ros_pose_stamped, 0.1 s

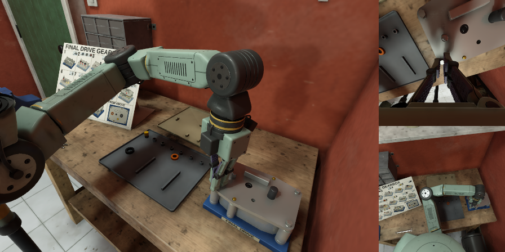R 617 -135 95, 0 0 -100, 11 -99 0, 6. Base. Camera 410 -372 432, 40 74 -54, 89 -46 4
pose: {position: {x: 0.6165, y: -0.1353, z: 0.0950}, orientation: {x: 0.998, y: 0.057, z: -0.003, w: 0.002}}
gripper: {position: 0.0063}
base: {forward: 0.0000, left: 0.0000, turn_left: 0.000}

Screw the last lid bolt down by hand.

pose: {position: {x: 0.6165, y: -0.1353, z: 0.0950}, orientation: {x: 0.986, y: -0.165, z: -0.003, w: 0.001}}
gripper: {position: 0.0004}
base: {forward: -0.0001, left: 0.0000, turn_left: 0.000}
